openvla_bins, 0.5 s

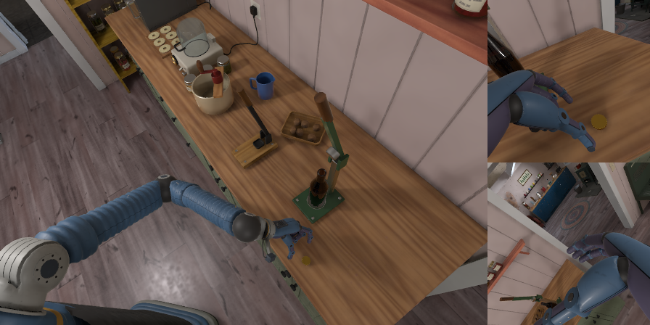R -78 419 62, 26 -75 60, 94 34 2, 116, tips 15 -27 139, 23 111 142, 6 111 142, -11 111 137. L 187 289 950, 44 71 55, -80 59 -12, 45, tips 15 1 143, 15 -82 142, 7 -35 80, -9 -31 71. Camera 1036, -14 -50 -85

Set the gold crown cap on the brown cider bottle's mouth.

128 128 128 128 128 128 255 128 128 128 128 128 128 128 128 128 128 128 128 130 130 128 127 128 130 96 128 131 127 128 124 129 128 128 129 128 128 129
